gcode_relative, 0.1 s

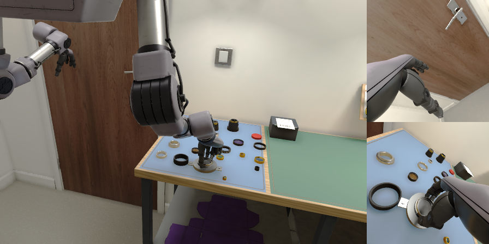R 232 -372 28, -1 1 -100, 97 -25 -1, 51, tips 15 13 124, 23 80 125, 5 79 125, -12 42 56, -28 40 51. L 419 354 271, 17 30 -94, -98 -2 -18, 96, tips 15 12 123, 26 -105 124, 5 -106 125, -16 -106 122, -40 -102 103. Base. Camera -592 -474 544, 89 21 -40, 25 -97 5

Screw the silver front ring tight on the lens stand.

T1 G91 G1 X0.1 Y-0.2 Z-0.6 A-0.2 B-0.4 C-9.9 S36.1
